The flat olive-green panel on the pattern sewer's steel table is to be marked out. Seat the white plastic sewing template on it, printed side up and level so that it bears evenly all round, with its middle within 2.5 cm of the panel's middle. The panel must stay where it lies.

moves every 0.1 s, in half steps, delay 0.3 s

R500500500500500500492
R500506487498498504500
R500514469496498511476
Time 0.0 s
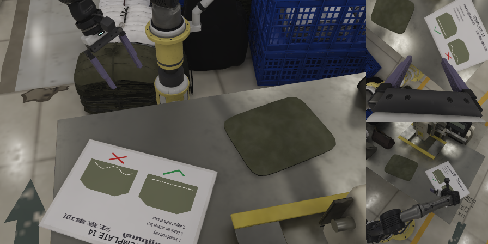C551 R457658415539590481428517432080e461584491

R498528444493496519500
R495544419487492529483
R496558404487492534500
R496564404487492534483
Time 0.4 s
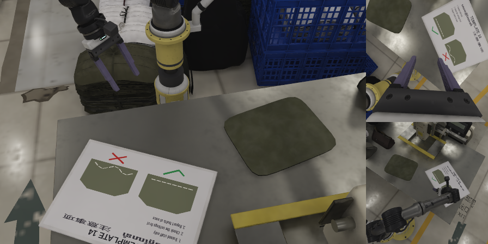C551 R457661408532592479429509430056e462586487

R495570410487490534500
R495574413487490534483
R498578416486490530500
R497584422486488524489
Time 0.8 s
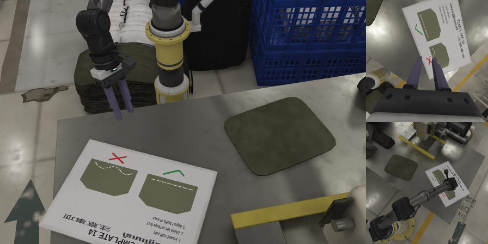C551 R456674388510596472435486426025e465594474

R498588429487488519500
R500592435485488513500
R501594442482486510500
R500596453484486508500
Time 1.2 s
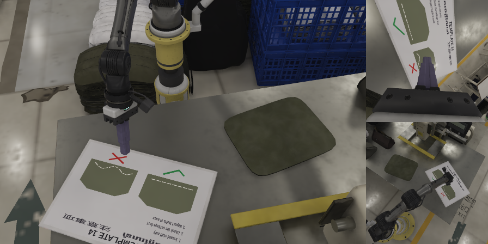C551 R455692371495593464446468423000e468607461

R500582469487490506500
R500562484
R499540493
R500526497
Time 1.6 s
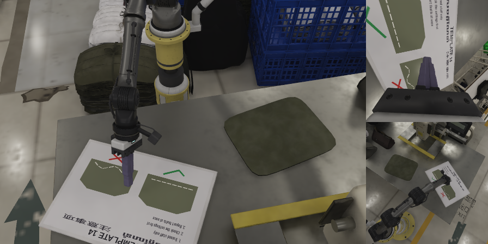C551 R456712361494588454455456422000e468620452

R500514500
hold
hold
R493506516500502500500
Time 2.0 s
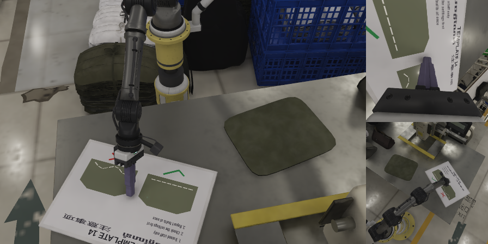C551 R456718360494588453455455423000e467624451

R484508534498504501500
R473508559497506500500
R466508581497510500500
R459508591497512500500
R459508594497510500500
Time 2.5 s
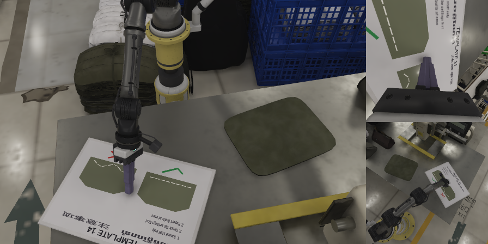C551 R454718364492587451454453424000e466619454

R457508596498512501500
R459506594498512501500e489482561
R459506589498512501500e493502576
R463508583498512501500e497512581
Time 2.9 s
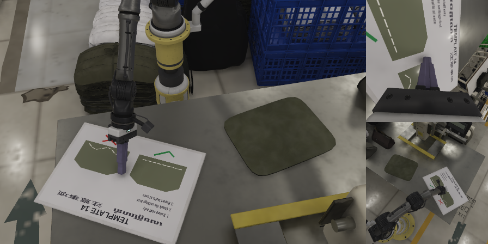C551 R445717382488584447449450430000e463610465

R461508584497514503500e502516584
R459506591497516503500e506520591
R459508591498516501500
R462508586498516501500
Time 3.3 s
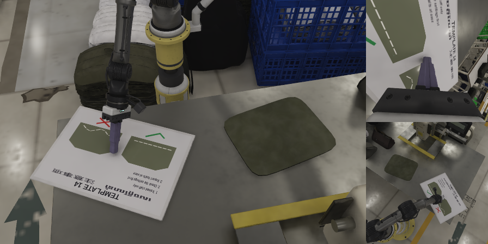C551 R437717399483582445444446437000e462611482

R470508570498514501500
R478508549501510502500e510518546
R487496531e506500526
R495480519501500502517e504478515
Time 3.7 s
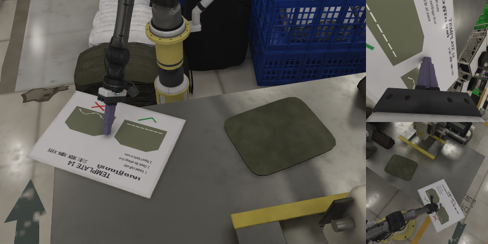C551 R430717417476579444439443445000e464614499

R506464526496494508500e514472535
R518464550496484514538e528482568
R526472562496480517500
R526482559494482515500e527484564
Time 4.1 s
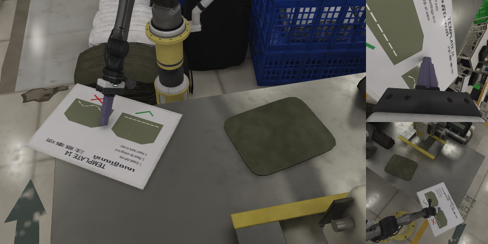C551 R428714422474579444439442447005e466612505

R525488555494484515500e524484550
R527490558496482517518e523482546
R538500570494478521500e522482545
R541508575494478521500e517484536
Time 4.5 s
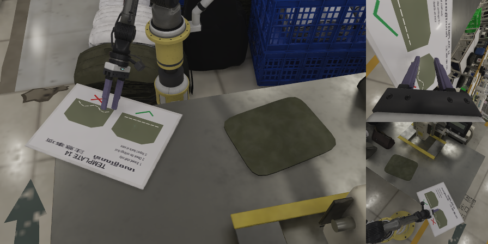C551 R433709435473573437453433442038e473608519

R531512560496484517500e508488516
R521512537496490511500e501494502
R510508518e497498497
hold
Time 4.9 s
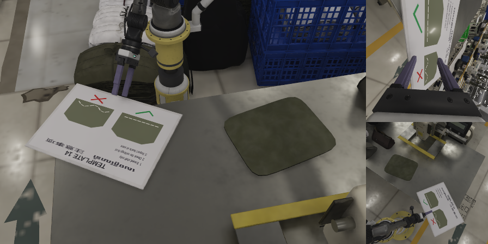C551 R441709450473566430473425440056e476605527

hold
hold
R503520497494502502500e488516476
R502540493485506504500e469532438
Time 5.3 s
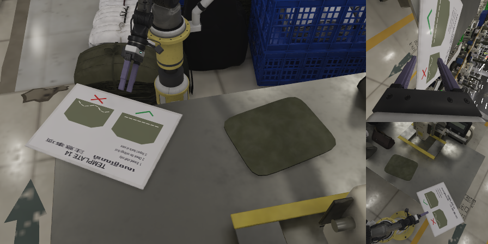C551 R443710453473564428477423440056e476605527

R492540478482504507500e454536408
R482528460484502508500e452538402
R480526451487500506500e459540410
R483524454490500503487e467538426
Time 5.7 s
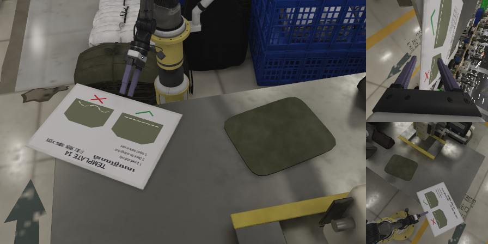C551 R442716451469557424478418447056e470610515

R490506475490500503500e480524457
R498484494488500505478e493506485
R500468503487500506500e496494495
R500460503487500506485e495488494
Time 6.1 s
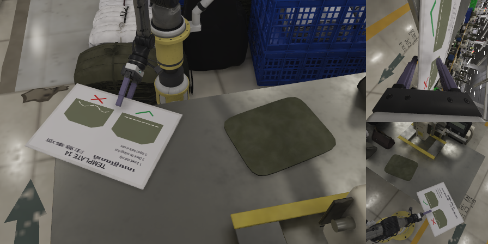C551 R439721442467549419481413455043e463617500

R501456502482500507500e495492491
R502456499481500508491e494498489
R499458496482500507493e493498488
R499464496487500506494e493496488
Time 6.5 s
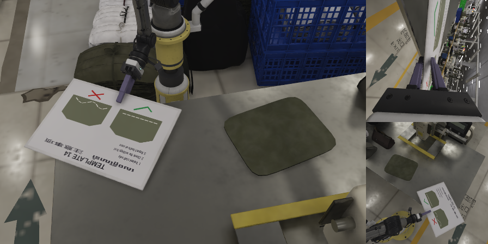C551 R439712443465538414486407465015e462616498

R497472497493500504500e496490495
R497480497498500501500e500484503
R499478496497500500500e503484503
R499474496493500504500e500492497
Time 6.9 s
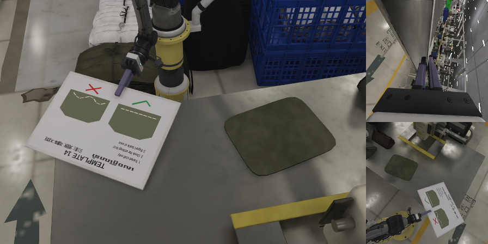C551 R439704442463526411491403476004e461615496

R498474494488500505500e496502493
R497480497488500505500e494510489
R499486498491500505500
R500492500494500502500
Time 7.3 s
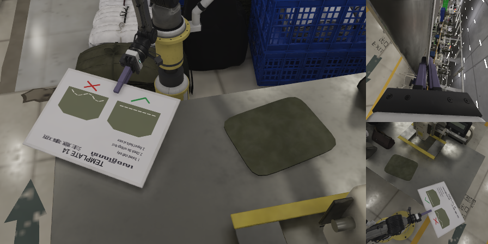C551 R438700441463522410492402480004e460613496

hold
R500496500496500501500
hold
hold
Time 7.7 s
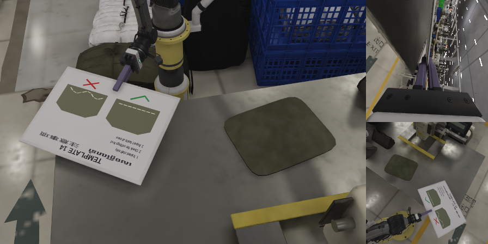C551 R438698441463519409493402483004e460614495

R519498492497498503500
R543498485
R569498476496496501500
R589496470496494501500
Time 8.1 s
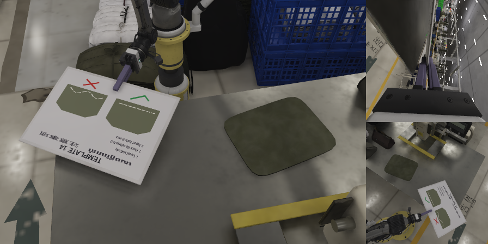C551 R440698441463518409493402483004e461614494

R602496467496492501500
R608496467496490501500
R611496467497488500500
R613498471498486501500
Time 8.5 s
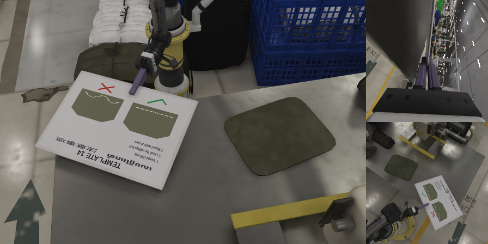C551 R457698435465517408494402484004e479614490

R614498475497484503500
R614498478496484501500
R615498485497482500500
R618498488497478500500
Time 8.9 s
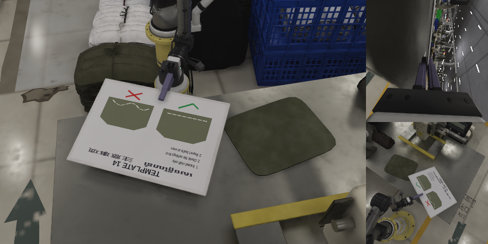C551 R482698428473517405496401483004e497614492

R618500495497474500500
R619502502496472501500e546506511
R620504509496468501500e543508511
R618506516496466501500
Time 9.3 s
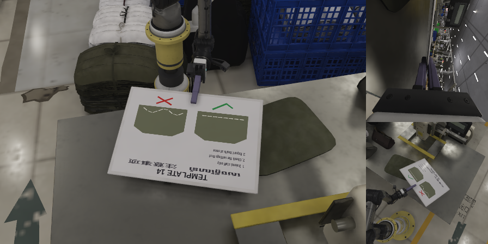C551 R507698426487517402498402483004e508615495

R617508522497464500500
R617510528498464501500
R611514530498464501500
R604514531497468500500
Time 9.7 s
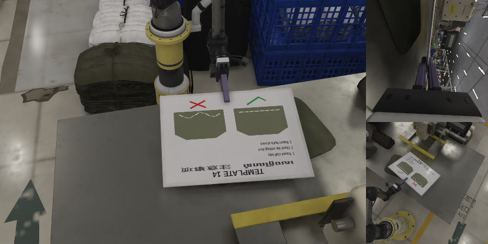C551 R533700429512517402502401483004e516617498

R577514524497476500500
R550508516496484498500
R522504508
R507498502497498500500
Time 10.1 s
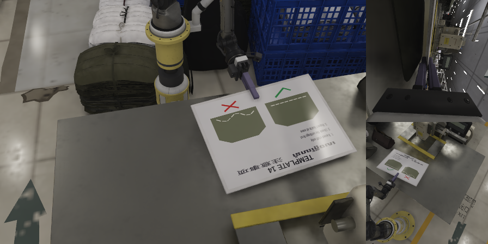C551 R555703435535518408507402484004e521621501

R502498499497500500500
hold
R500498500497502497500
R497508500
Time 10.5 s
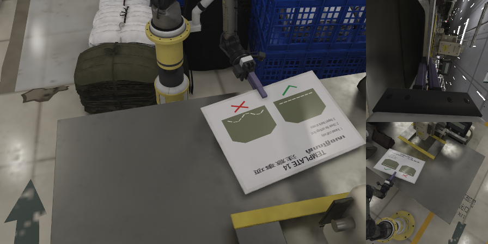C551 R558704436538517409508402484004e522622501

R499520498502500499511
R500520500504500502500
R500510500508500504516
R497510505518500509500
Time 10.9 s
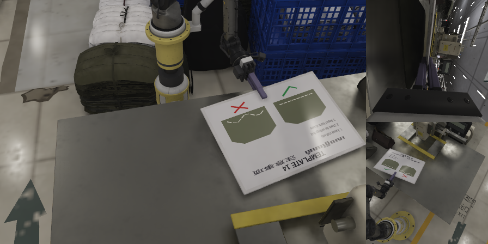C551 R558706436537518409507402483010e523623500

R495514509527500511507
R494516515531500513500
R493516516533500514505
R493516516534500513500
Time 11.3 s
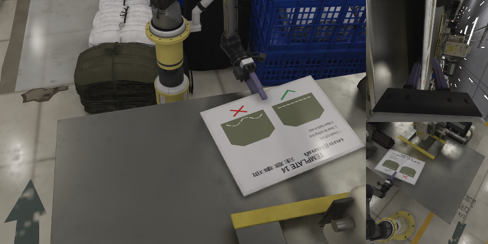C551 R558709437536531412512405471033e521618501

R493514514534500513500
R496510511531500513500
R496508508527500511500
R496506511516500507500
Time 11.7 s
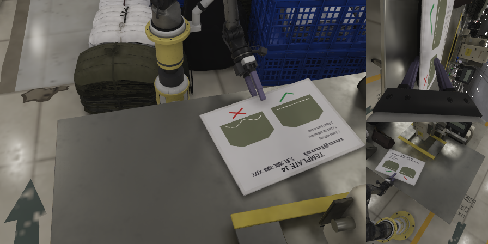C551 R556713440531555423521417449038e517609502

R494502515507500502512
R492498522
R487496529500500500529
R481482542
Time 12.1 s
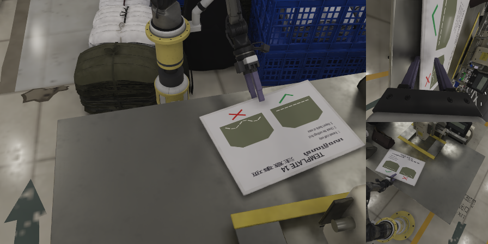C551 R555714443528567431525426438043e515604502

R474468556503500503516
R478440552
R482420547
R484418537
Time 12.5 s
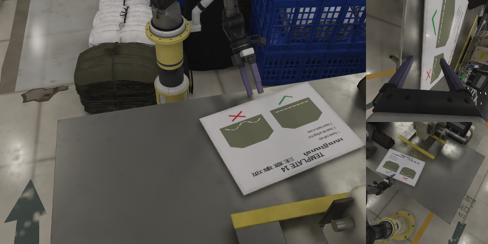C551 R552709451528567431525425438080e511599508

R487428529
R493454516
R498482507
hold
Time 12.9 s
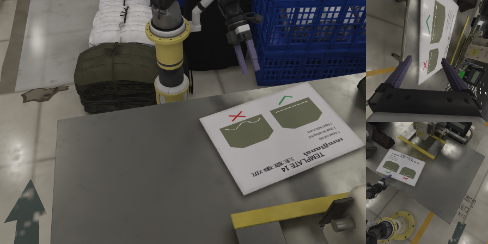C551 R548692459528567431525426438080e499586518

hold
hold
hold
hold
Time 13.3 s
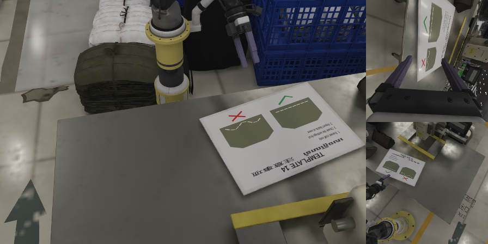C551 R548690460528567431526426438080e498585519

hold
hold
hold
hold
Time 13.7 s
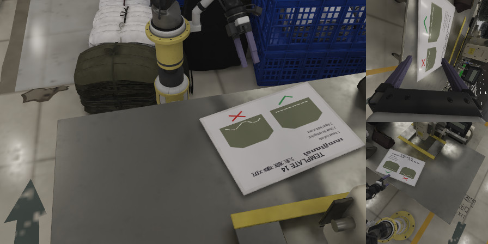C551 R548690460528567431526426438080e498585519

hold
hold
hold
hold
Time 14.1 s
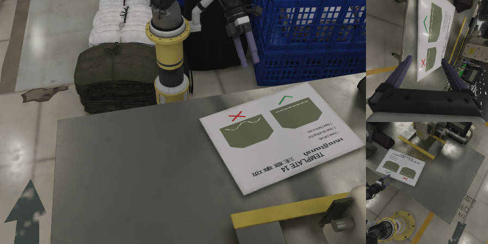C551 R548690460528567431526426438080e498585519

done
